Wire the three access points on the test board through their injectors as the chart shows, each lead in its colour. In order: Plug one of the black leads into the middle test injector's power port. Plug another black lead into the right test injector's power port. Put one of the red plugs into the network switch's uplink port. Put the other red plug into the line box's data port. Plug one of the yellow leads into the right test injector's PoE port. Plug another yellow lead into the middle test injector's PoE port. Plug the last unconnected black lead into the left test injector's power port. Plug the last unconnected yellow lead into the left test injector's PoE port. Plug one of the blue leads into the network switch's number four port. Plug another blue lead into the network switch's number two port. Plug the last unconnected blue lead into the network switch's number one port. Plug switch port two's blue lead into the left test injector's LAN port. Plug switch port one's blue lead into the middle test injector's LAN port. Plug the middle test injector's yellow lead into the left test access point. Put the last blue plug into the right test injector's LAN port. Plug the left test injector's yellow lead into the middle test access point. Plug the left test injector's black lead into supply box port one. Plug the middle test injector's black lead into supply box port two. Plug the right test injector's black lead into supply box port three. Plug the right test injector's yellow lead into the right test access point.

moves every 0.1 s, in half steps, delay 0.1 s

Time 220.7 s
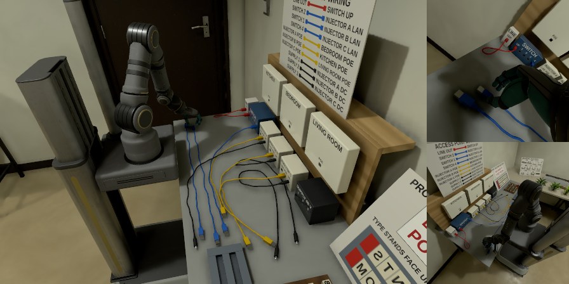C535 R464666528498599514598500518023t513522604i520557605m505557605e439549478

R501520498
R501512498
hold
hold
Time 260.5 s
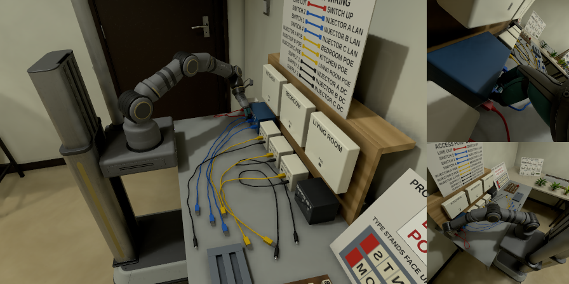C535 R531663535514599502514500401009t514530604i519552606m505550605e467584509

Rt500499500i499502500m500502500
Rt500498500i500502500m500503500
Rt500496500i500504500m499505500
Rt500496499i500502500m499506500
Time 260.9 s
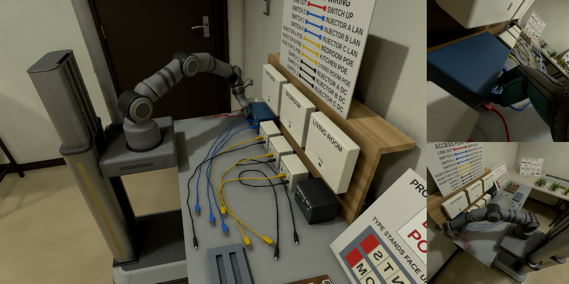C535 R531663535514599502514500401013t514528604i519554606m505552605e467584509

R501500498t499495499
Ri500499500m500505501
Rt499495501m500504501
Rt499495501
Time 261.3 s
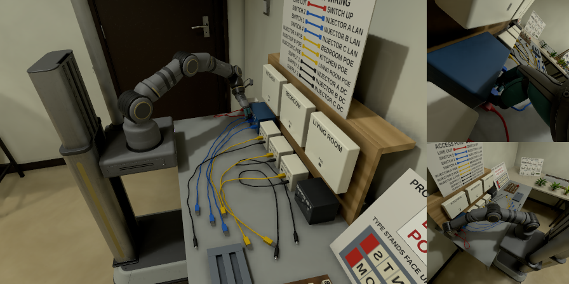C535 R531662535514599502514500401016t514526602i519556606m504555604e467584509

hold
Rt499494501
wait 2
R498496499t500495501m501504502
R495488497
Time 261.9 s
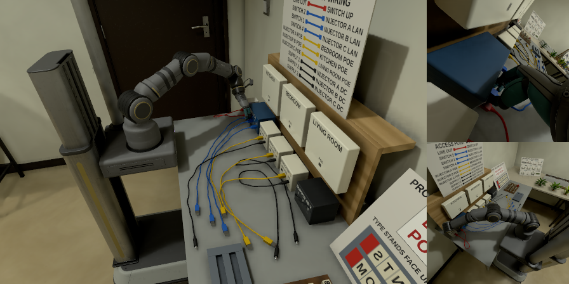C535 R531662535514599502514500401017t514526603i519555606m504555604e467584509

R489476496502500501500t500496501
R480462495m500501500
R464446491m500497500
R450436488t499501501i501500500m500496500
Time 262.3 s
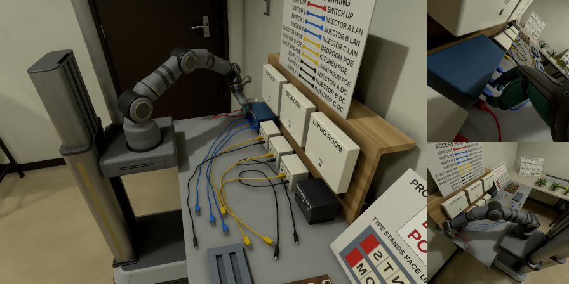C535 R528658535514599503514501401023t514522604i519555606m505559606e466580508

R439432486m500497500
R439438486
R451454489
R468470491m501500500
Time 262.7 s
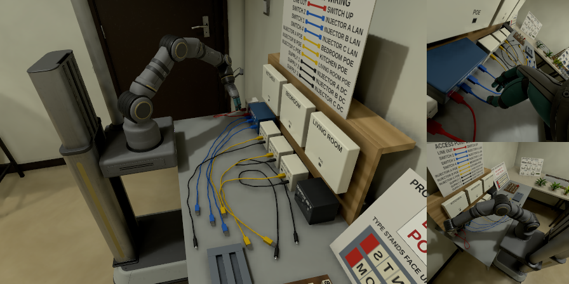C535 R517646533515599503514501401020t513523605i520555606m505555606e459567505

hold
R495494497
hold
R501498498
hold
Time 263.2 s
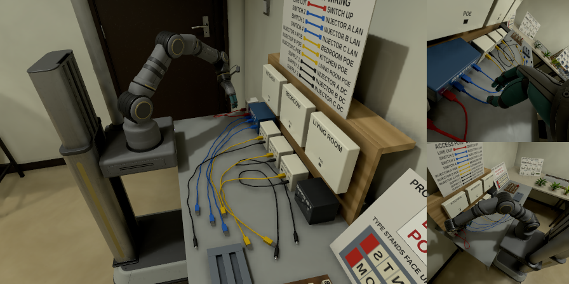C535 R515644532514599503514501401020t513523605i520555606m506555606e456563503

hold
B494494500
B484485500
B473474499
B465465499
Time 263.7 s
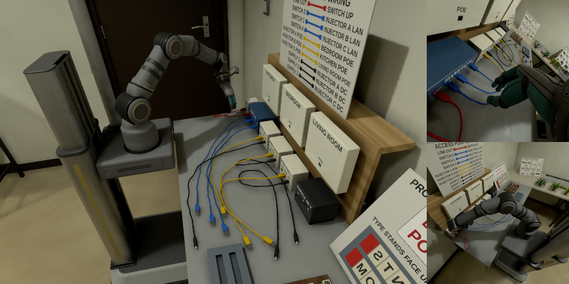C535 R512644528514599503514501401020t513523605i520555606m506555606e454563500

B459459499
B456457499
B456458499
B461462500
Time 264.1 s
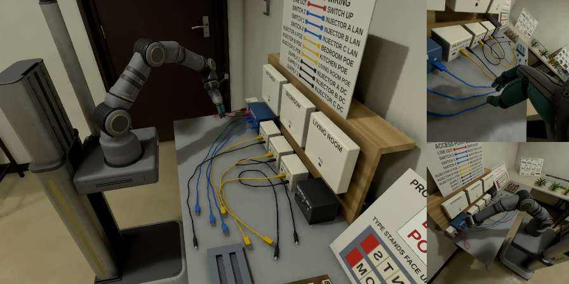C535 R498644508514599503514501401020t513523605i520555606m506555606e441563482

B469469500
B479479500
B489490500
hold
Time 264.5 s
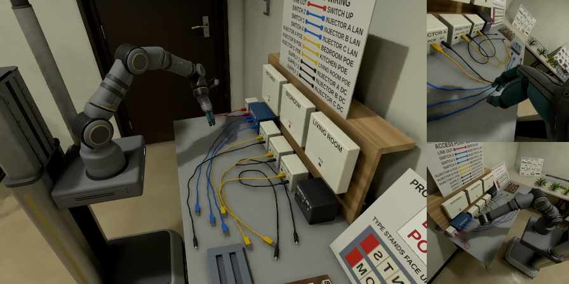C535 R488643495514599503514501401020t513523605i520555606m506555606e430563467

hold
hold
hold
hold
R507500492500498500500
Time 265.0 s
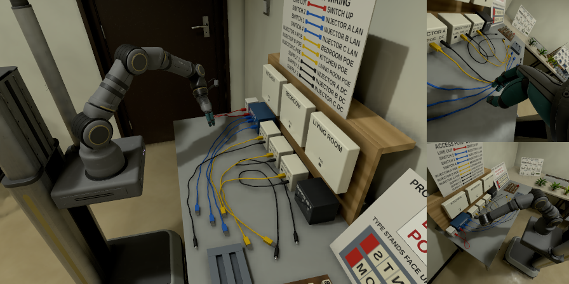C535 R488644495514599503514501401020t513523605i520555606m506555606e430563466

R523504479500492500500
R551508455502484501500
R579512425502472501500
R601514394500462500500
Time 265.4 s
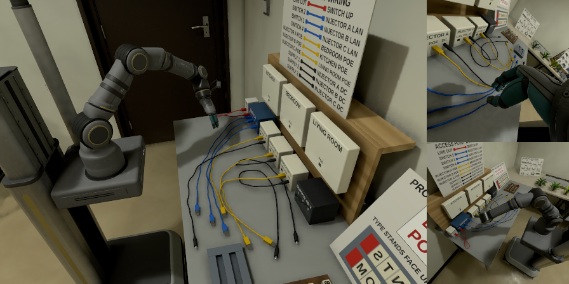C535 R494645490514599504520501402020t513523605i520555606m506555606e430562464

R610516362496450503500
R609516332491440504500e516476440
R593518302486432508500e510474432
R567518283482424511500e505472427
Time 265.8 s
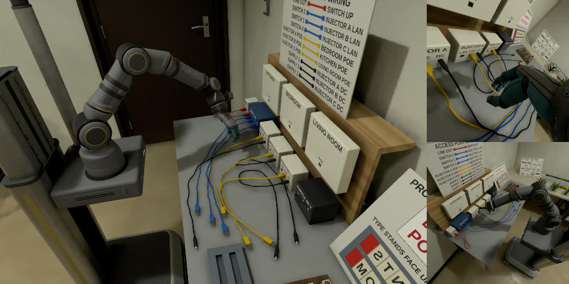C535 R513648465510599504550499413020t513523605i520555606m506555606e434559455

R534520273480420514500
R497520278480418516500
R461522292480418514500
R429522316483422514500
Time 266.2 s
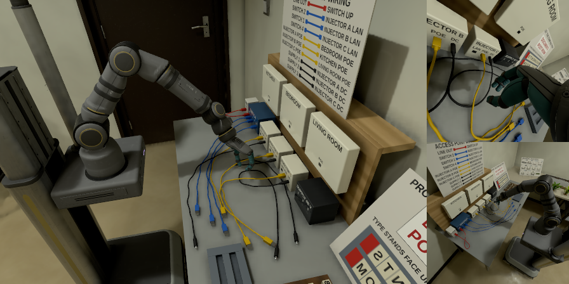C535 R517652425500600495585497448020t513523605i520555606m506555606e435554441

R409520348489428512500e474478440
R401516382492436509500e473482446
R405512412495444504500e474484453
R416510441497456501500e477488464
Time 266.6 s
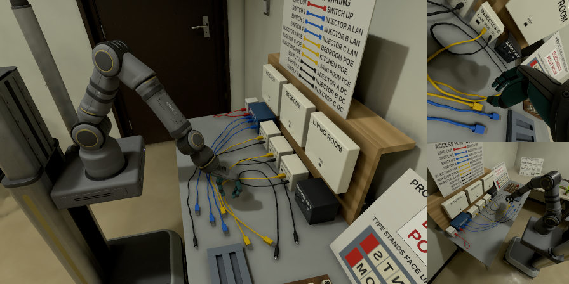C535 R501655398498599486600501490020t513523605i520555606m506555606e430550430

R434508463501466498500
R456504480501478498500
R478502490
hold
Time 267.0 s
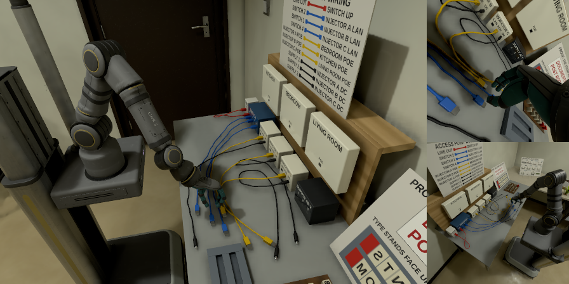C535 R489656391502599486599500511020t513523605i520555606m506555606e426548424

hold
R500500500
hold
R500502500t500499500i500502500m500502500
R500508500
R500518500500498500500
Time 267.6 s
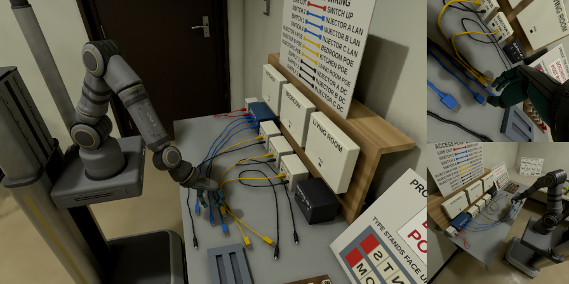C535 R489656391502599486599500511021t513523605i520556606m506556606e426548424

R499532497500496500500t500499500
R499544497500494500500
R499548497
R501544498
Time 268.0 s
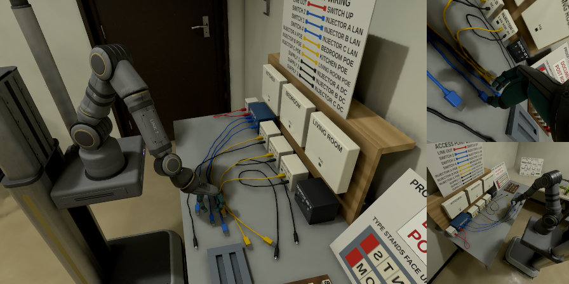C535 R489663391502599486599500513023t513522605i520557606m506557606e430551423

R498536499500498500500
R500528500
R500520500
R500512500
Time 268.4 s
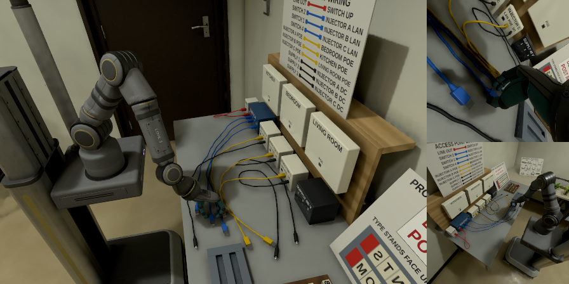C535 R488669391502599486599500514023t513522605i520557606m506557606e436555422

hold
R500502500
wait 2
Rt500504500i500495500m500495500
Rt500506500i500494500m500494500
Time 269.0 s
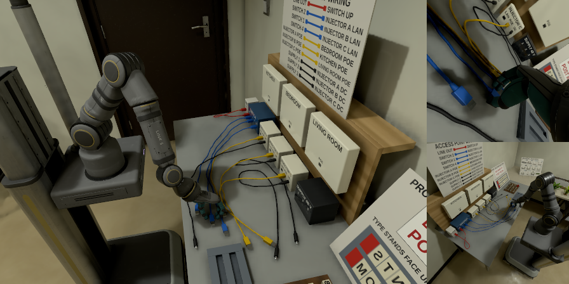C535 R488670391502599486599500514023t513522605i520557606m506557606e438556422

Ri500494500m500494500
Rt500505500i500493500m500494500
Rt500505500i500493500m500494500
Rt500500499i500492499m500499499
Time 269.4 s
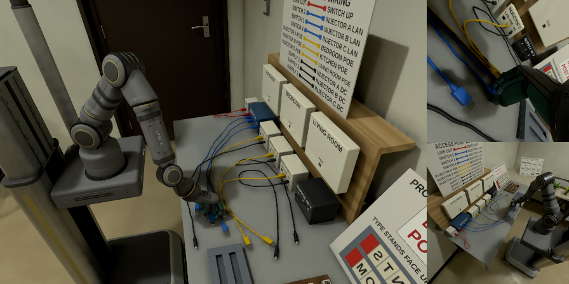C535 R489670391502599486599500514012t513527605i520552606m506551606e437556422

Rt500504498i500496498m499497498
Rt501509497i499496498m499496497
Rt501512497m499495498
Ri499496498
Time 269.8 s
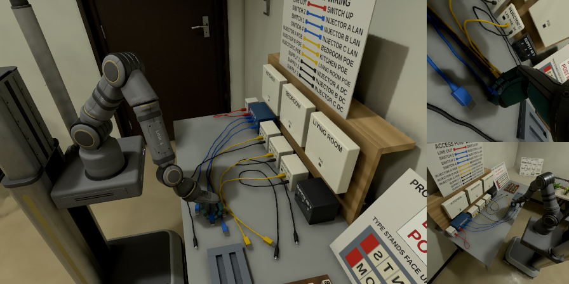C535 R489670391502599486599500514011t513526604i520550606m505550605e437556422

Rt501510498
Ri499495498
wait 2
R500496500t501511497i499494499m500494498
R500488500t501517494i498491498m500492497
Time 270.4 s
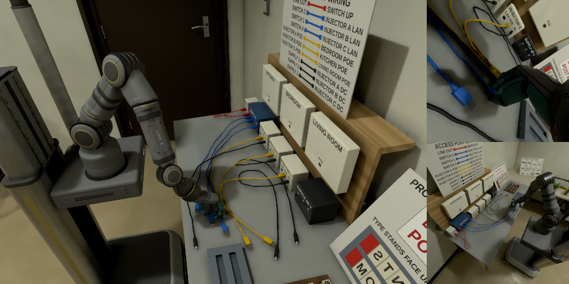C535 R488670391502599486599500514010t513527605i520550605m505550605e437556422

R500474500t501516494i498491497
R500460500t501513495i498492497m500493497
R500444500
R501434498
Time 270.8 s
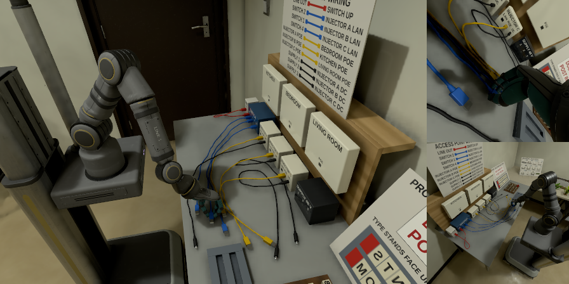C535 R488666391502599486599500514009t513528605i520550606m505549606e434553422

R503432499t501514496i499493498
R503438499
R500454500
R500470500
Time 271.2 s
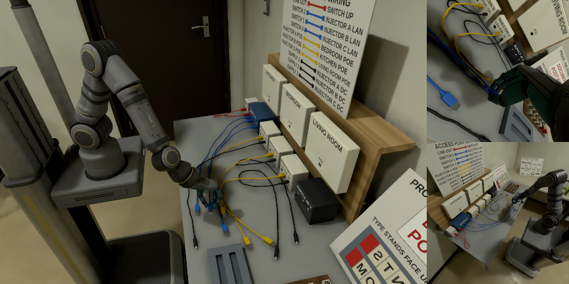C535 R488654391502599486599500514009t513527605i520550606m506549606e424547423

R500486500
hold
hold
hold
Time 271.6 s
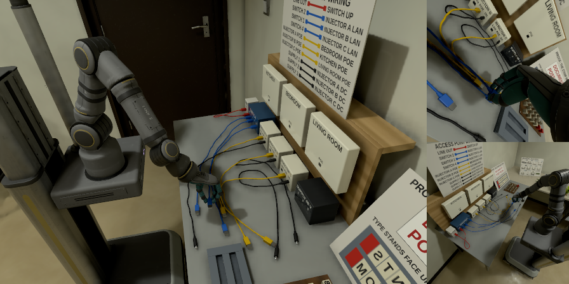C535 R488650391502599486599500514009t513527605i520549606m506549606e421546424

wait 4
B502503500
B507512500
R501500503 B515524500
B523537500
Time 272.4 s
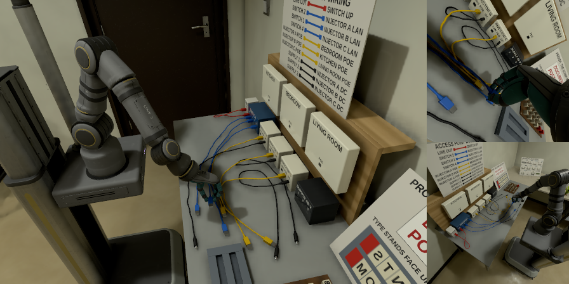C535 R489650393502599486599500514009t513527605i520549606m506549606e422546426

B529546500
R503500504 B533551500
B533552500
B531549500
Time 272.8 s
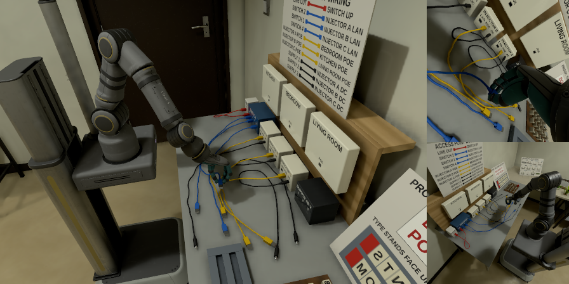C535 R498650415502599486599500514009t513527605i520549606m506549606e430546445

B527543500
B521533500
B513520500
hold
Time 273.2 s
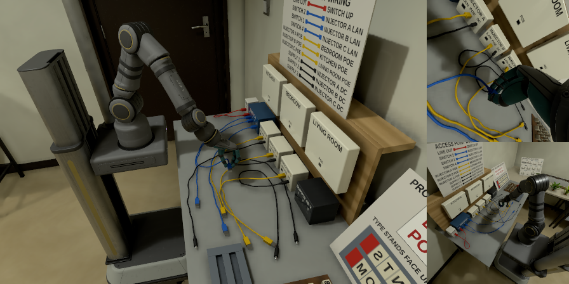C535 R506651433502599486599500514009t513527605i520549606m506549606e438546464

hold
hold
hold
hold
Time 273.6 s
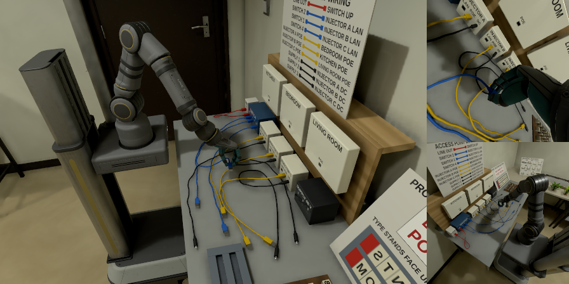C535 R506651433502599486599500514009t513527605i520549606m506549606e439546466

hold
R502500505500496500500
R505500512500492500500
R508502530500480500500
R514504545500470500500
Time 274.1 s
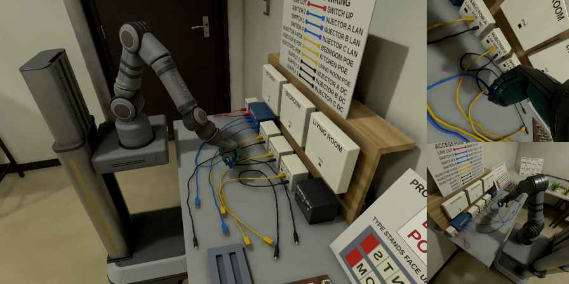C535 R506651435503599486598500518009t513527605i520549606m506549606e439546466

R518506561500458500500
R520504571500452500500
R521502576500448500500
R522500579502448501500
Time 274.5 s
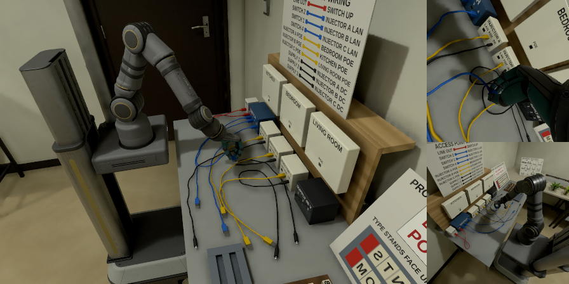C535 R510651446506599487591500542009t513527605i520549606m506549606e441547467

R523500577502448501500t502514495i498492497m499494498
R522500579502448501500
R521500576500448500500
R522500579500448500500
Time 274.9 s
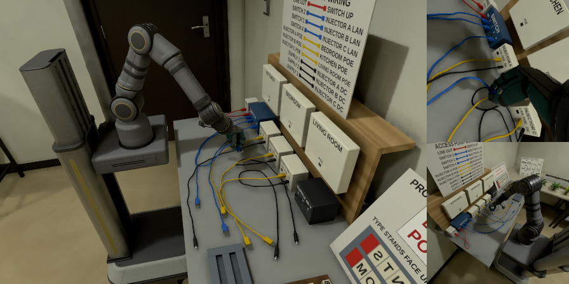C535 R514652460509599490572500570009t513528604i520549606m505549606e444548469

R523500577500448500500
R522500579503446499500
R523500577503446499500
R523500577500448500500t502515495m500493497
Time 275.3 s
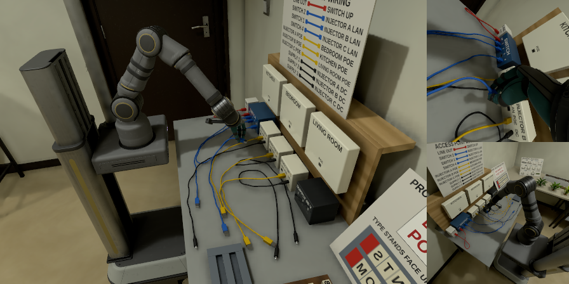C535 R518652474512599494545500589009t513528604i520550606m505549606e449551471

R522504575500448500500t502517494i498491496m500492496
R522510572500448500500t502519493i498490496
R522518563503452499500
R522524554501456498500
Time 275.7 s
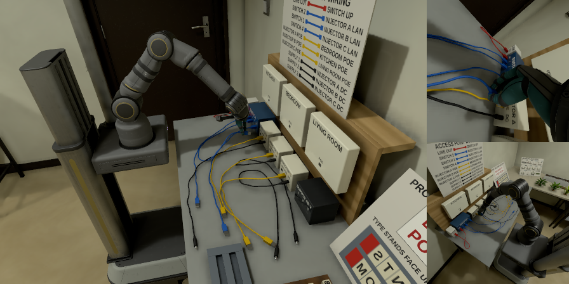C535 R522653488514599498513500599009t513528604i520549605m505549606e455556475

R524530539501462498500
R527534525500468500500
R527534513500476500500
R524532507500482500500
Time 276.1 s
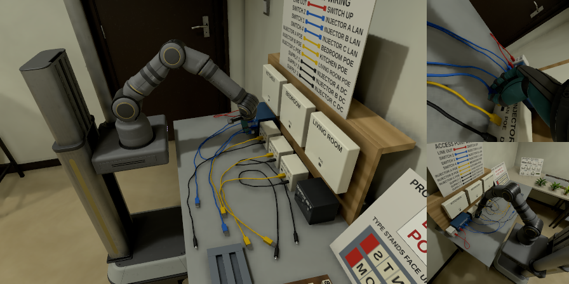C535 R527658495514599502490500599009t513528604i520549605m505549606e463564477

R519522504500488500500
R513514501500492500500
hold
R501502498501500498500t501514496i499493498m500494498
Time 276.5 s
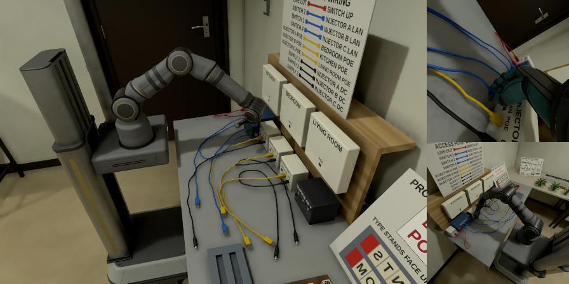C535 R530663496513599502482500598009t513528604i520549605m505549606e468571477

hold
hold
Ri498492497m499494497
R502500501500498500500t501512496
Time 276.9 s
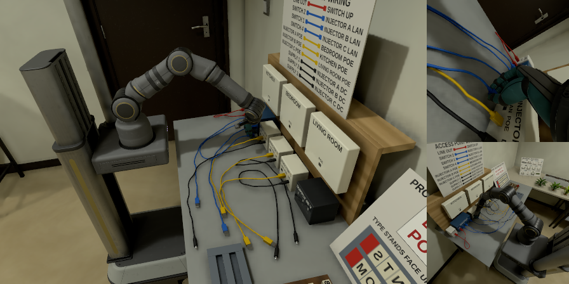C535 R530663496514599503482500598009t513528605i521550606m506550606e468571477

R504500500500496500500t501511496i498493497m499495497
R506500501499492502500t501510497i499494498
R509498500499488502500t501509497i499495498m500496498
R511498501501488503500i499495499
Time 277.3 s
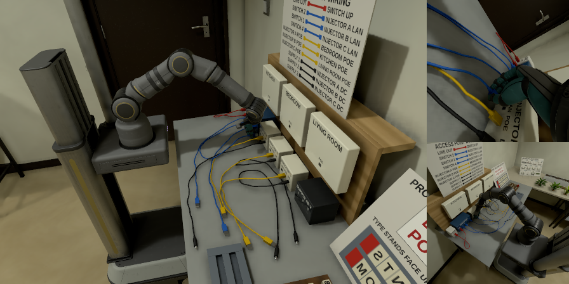C535 R531663496513599503479500598010t513527605i520550606m505549606e469572477

R511500501502492501500t501508498m500497499
R509500500
R508500502i499495498
R508498502
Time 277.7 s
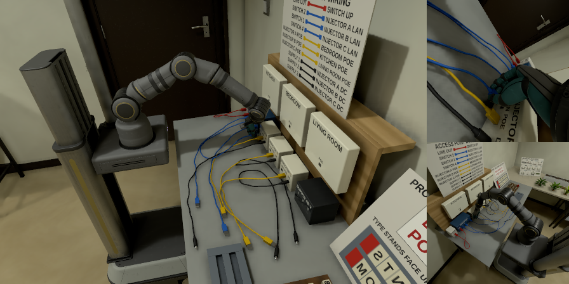C535 R533663496512599504474499597010t513527605i520550606m505550606e471575477

R508500502
R508498502
R507498499
R507498499i499496499
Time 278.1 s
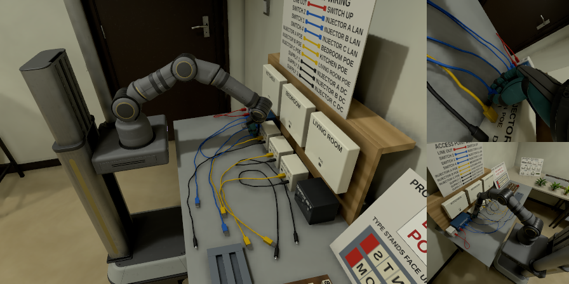C535 R534663497512599504474499597010t513527605i520550606m505550606e471576477

R507500499t500508498
R508500502
R508500502
R500500500t500509497i499494498m500496498
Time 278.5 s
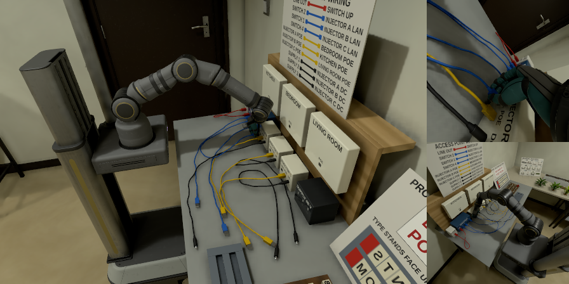C535 R535663497512599504474499597010t513527605i520551606m506550606e472577477

hold
hold
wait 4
Rt501518494i498490497m499492497
R501498498t502528488i497485494m499487494
